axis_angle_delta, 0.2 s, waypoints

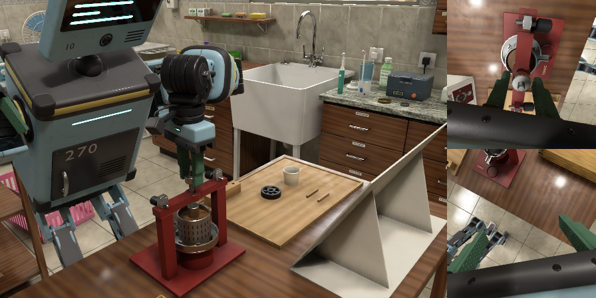R 371 -284 323, 30 31 -90, 70 -71 -1, 110. L 565 -7 217, 0 0 -100, -100 5 0, 35. Base. Camera 1143 -432 577, -69 61 -39, 67 74 -2

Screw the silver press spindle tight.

right position: 0.0 0.0 0.0; rotation: -0.31 0.55 -0.77 0.2
left position: 0.0 0.0 0.0; rotation: 0.00 0.00 1.00 51.0
base: 0.0 0.0 0.0
